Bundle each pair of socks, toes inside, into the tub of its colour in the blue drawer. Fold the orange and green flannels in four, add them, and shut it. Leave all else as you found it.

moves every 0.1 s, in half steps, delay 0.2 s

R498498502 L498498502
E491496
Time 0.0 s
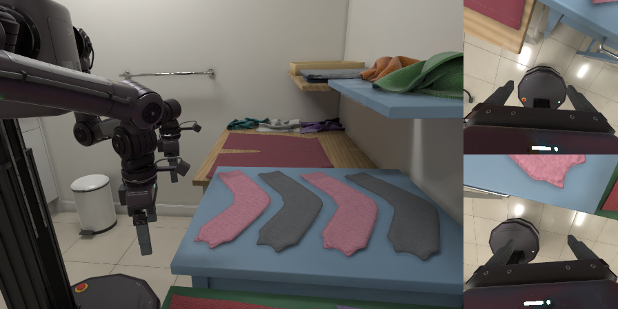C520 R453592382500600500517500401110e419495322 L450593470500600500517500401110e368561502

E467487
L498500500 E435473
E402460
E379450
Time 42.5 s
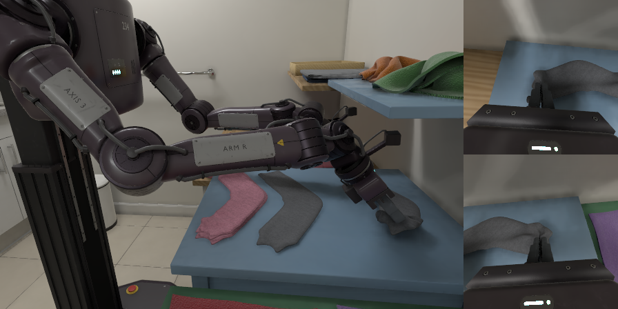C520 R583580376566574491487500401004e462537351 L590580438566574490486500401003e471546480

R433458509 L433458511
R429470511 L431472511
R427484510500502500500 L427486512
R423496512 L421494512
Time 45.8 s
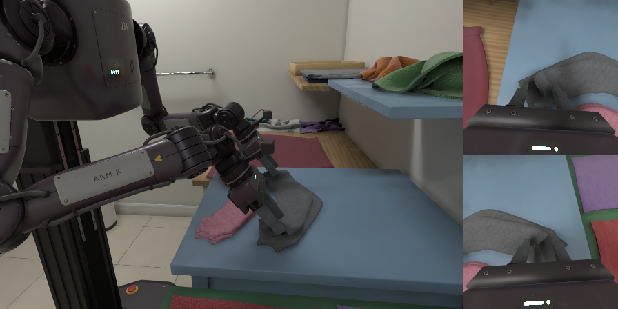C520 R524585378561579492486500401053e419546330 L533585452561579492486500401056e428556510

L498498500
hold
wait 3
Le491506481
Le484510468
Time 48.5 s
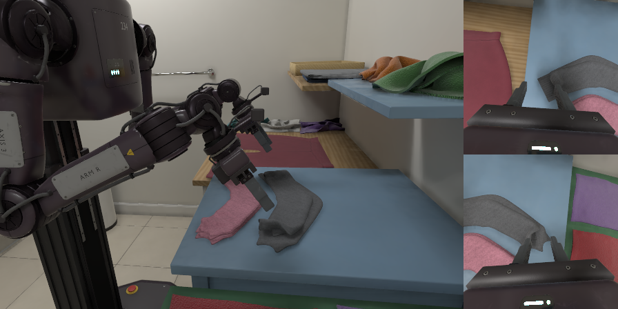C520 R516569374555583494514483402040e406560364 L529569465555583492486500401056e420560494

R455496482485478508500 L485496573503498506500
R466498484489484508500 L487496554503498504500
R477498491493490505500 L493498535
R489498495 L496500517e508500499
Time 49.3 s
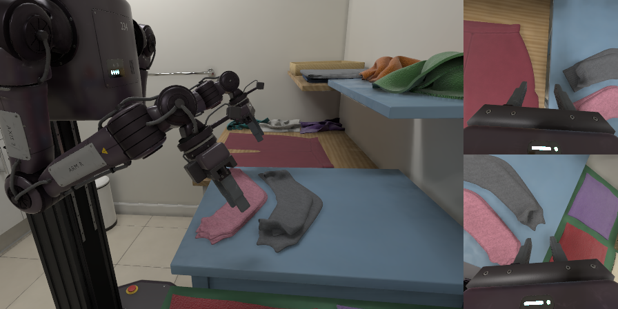C520 R503568369549587493538471412037e400559382 L525568485550586493486500401056e417560476

hold
B499500500
B491500500
L498498500 B478500500
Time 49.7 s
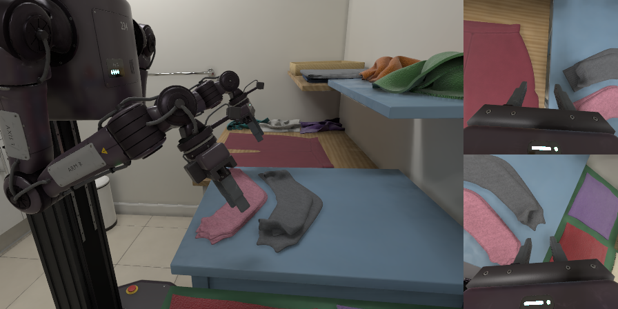C520 R503568369549587493538471412037e399559382 L525568485550586493486500401056e417560476

B464500499
B453501499
B445501499
B442501499
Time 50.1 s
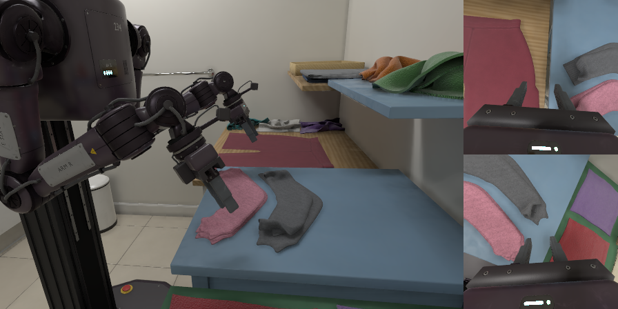C520 R495568370549587493538472412037e390559383 L517568486549587493486500401056e408560477

B442500499
B446500499
R502500498 B453500499
B464501499
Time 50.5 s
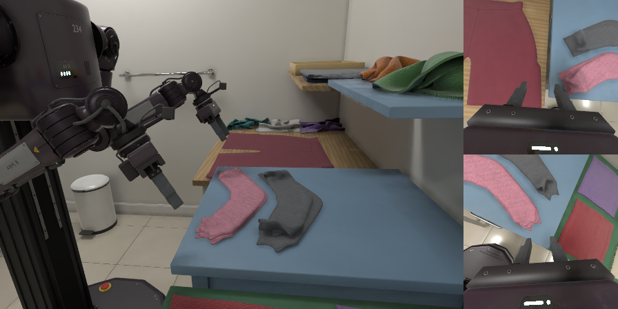C520 R469568373549587493537471412037e365559387 L491567490550586493486500401056e384560481

B477501499
hold
hold
hold
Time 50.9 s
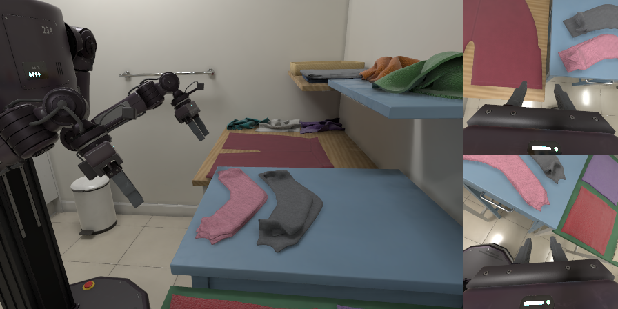C520 R452567375550586492537471412037e349559390 L474567492550586492485500401056e368560483

hold
hold
hold
hold
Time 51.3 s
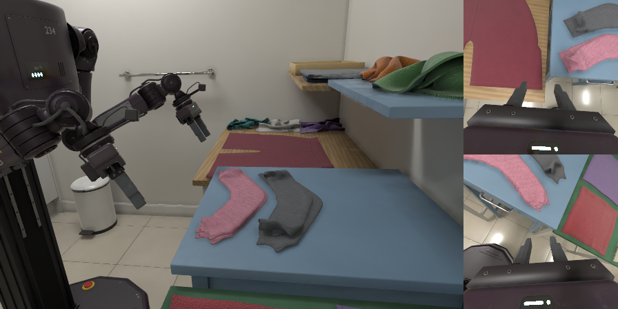C520 R454568375549587493537471412037e349559390 L476568492549587492485500401056e368560483

hold
hold
hold
R496500503497496496500
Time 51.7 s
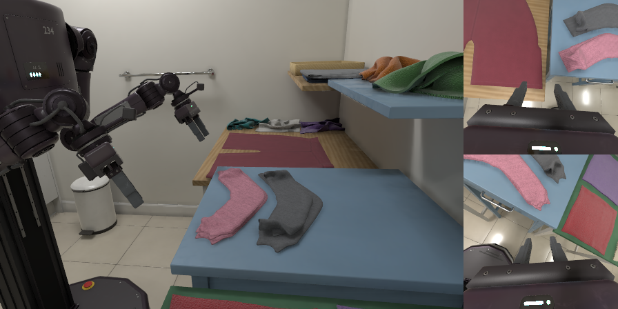C520 R453568375549587493537471412037e349559390 L475568492550586492485500401056e368560483

R495504507495492495500
R492510513493488491500
R492514517490484485500
R494514517490482485500
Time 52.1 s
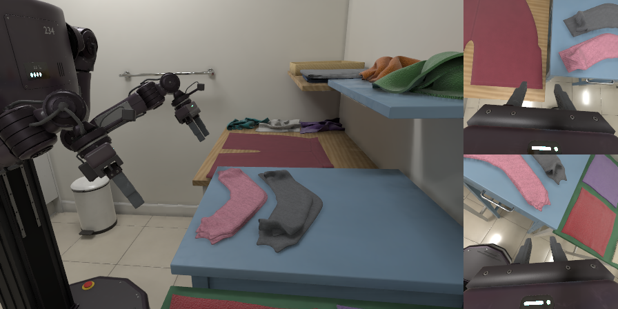C520 R452568376551586492539469413037e347559386 L475568492550586492485500401056e368560483

R494514517494484489500
R495512521494486489500e510426341
R495512523492484489500e531406342
R495514525492484489500
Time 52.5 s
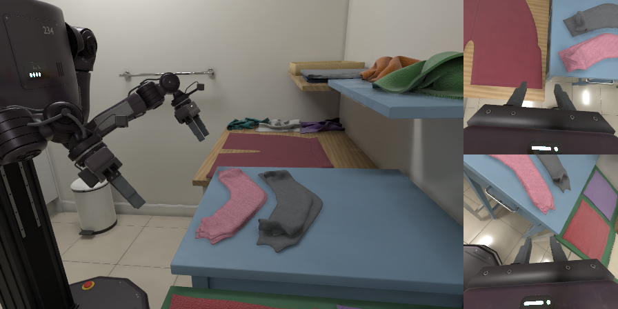C520 R451571379560580493545459421037e341552351 L475568491550586492485500401056e368560483

R495516523494484489500e566400394
R492520515492484487500e555426434
R490524517490482485500e542464470
R493526521488480484500e524502501
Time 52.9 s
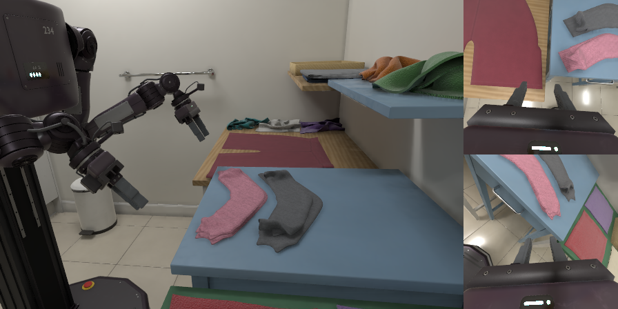C520 R451575384567574496551451429037e352530321 L475568492550586493485500401056e368560483

R494528529485478482500
R494530531485476480500
R496530533487476480500
R497532535487476482500
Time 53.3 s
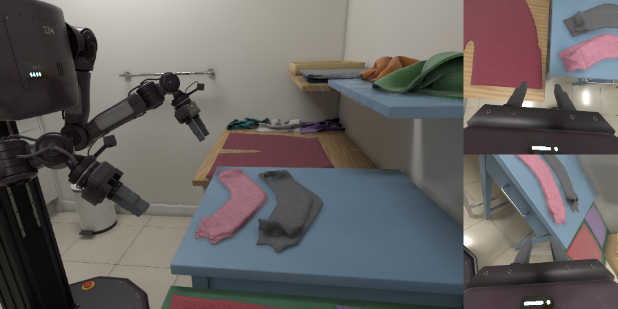C520 R450581389575566501554439442037e358528319 L475568492550586493485500401056e368559483

R497534535485476482500
R501534536485476482500
R509536539487476482500
R518538542487476482500
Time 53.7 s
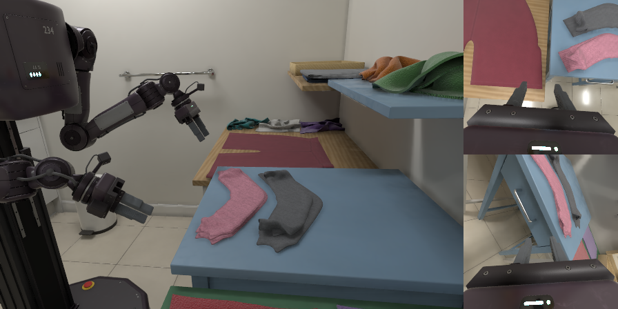C520 R449588396583555509553426460037e358533323 L475568492550586493485500401056e368559483

R528540545487476482500
R535542546487476482500
R539544545485476482500
R538542543486478484500
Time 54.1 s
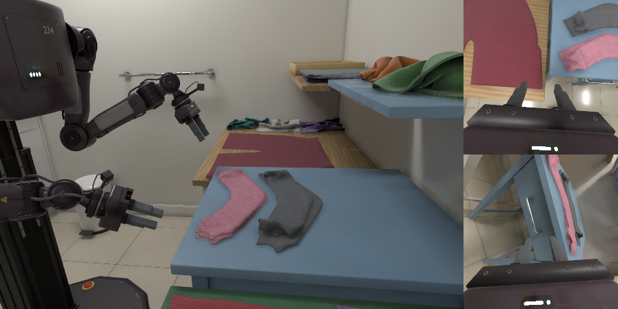C520 R454597405588544520548415477037e361539329 L475568492550586493485500401056e368559483

R529532534490484487500
R517522522495488493500
R508510511497494496500
hold
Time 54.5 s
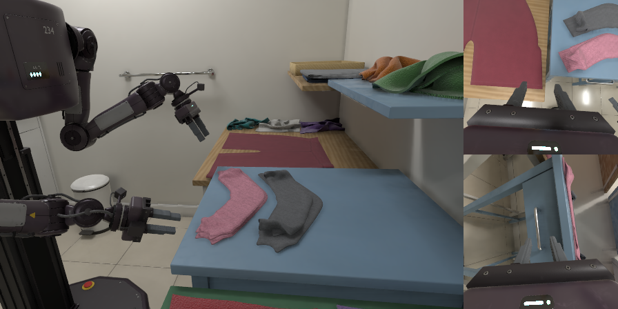C520 R462606414589535530539408493037e367546336 L475568492550586493485500401056e368559483

hold
R504502499
R510506503
R519510505
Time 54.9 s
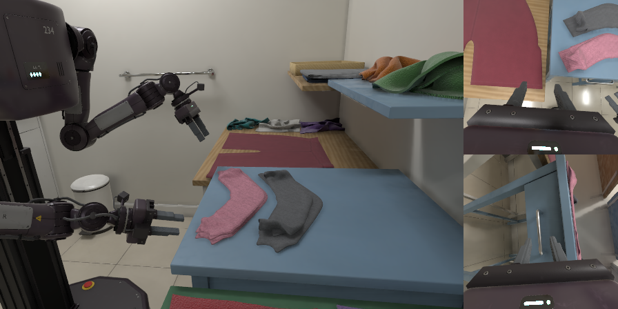C520 R463607416588534532538408495037e368546337 L475568492550586492485500401056e368559483

R525514507
R529516508
R530516510
R530514510
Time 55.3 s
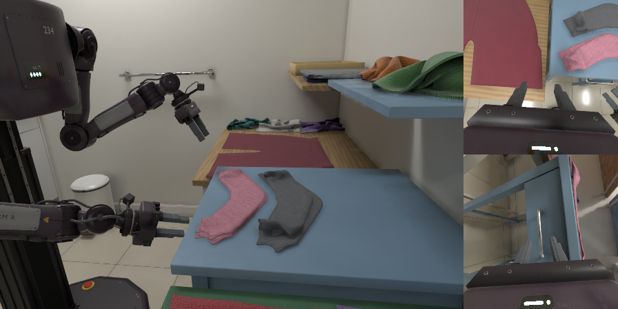C520 R467610417588534532538408495037e371548340 L475568492550586492485500401056e368559483

R532512510
R530512512e527506520
R528510512
R521506507
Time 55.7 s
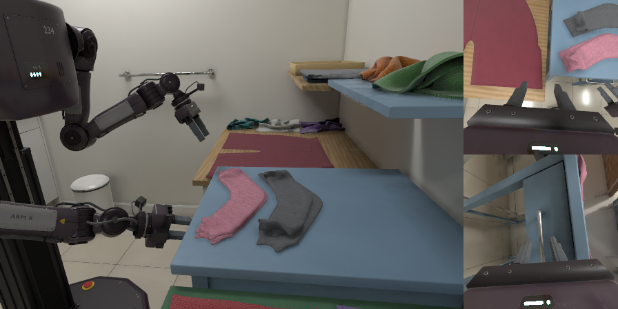C520 R474614419588534532538408495037e375550345 L475568492550586492485500401056e368559483

R513502504
R505500503
hold
hold
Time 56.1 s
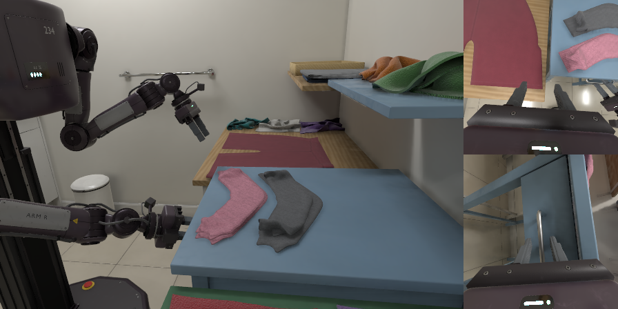C520 R479615421588534532538408494037e379551348 L475568492550586492485500401056e368560483

hold
R498500498500500500463
hold
R498498500
hold
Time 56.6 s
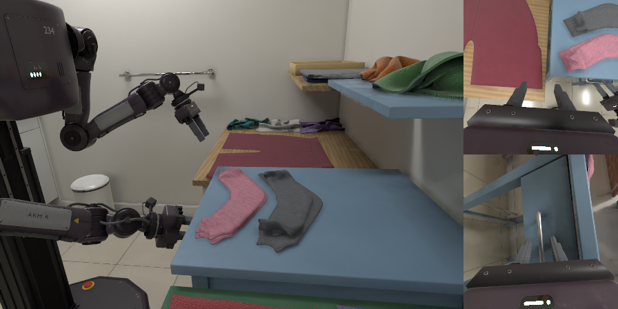C520 R480616421588534532538408495037e379551349 L475568492550586492485500401056e368560483

hold
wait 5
R496502501
R492500501
R484500502
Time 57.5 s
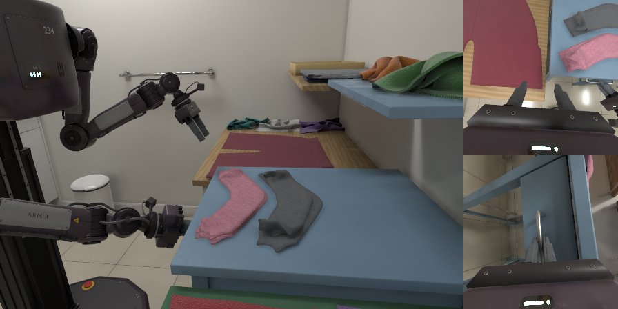C520 R480615421588534532538408495010e379551348 L475568492550586492485500401056e368560483

R478500503
R474500504
R470498504
R468498504
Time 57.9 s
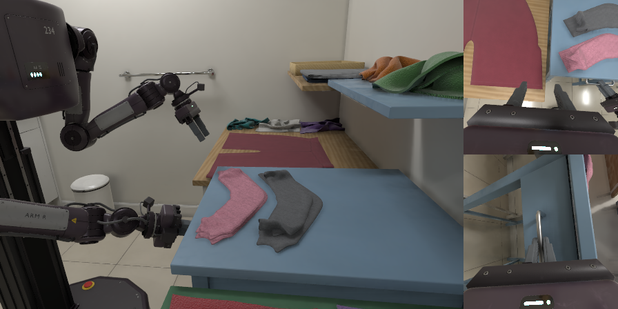C520 R478615421588534532538408495010e378551348 L475568492550586492485500401056e368560483

R468498504
R464498505
R460498505
R458498506
